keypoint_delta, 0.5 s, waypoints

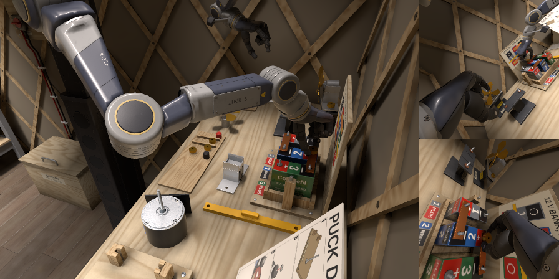R 244 443 576, 21 95 -23, 71 1 70, 12, tips 16 28 123, 15 66 124, 7 45 63, -10 43 56, -22 42 51. L 166 313 980, 36 85 -37, -59 52 61, 31, tips 15 -15 125, 15 -78 125, 6 -43 74, -10 -41 66, -22 -39 59. Base. Camera 574, -3 57 82, 100 5 0

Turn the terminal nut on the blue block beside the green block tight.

R490500473542500536501500564t499497501i500502501m500499508r500498508l501498507 L500500500503498498498503503t500501500i500500500m500499499r500500499l500500499 B500500500
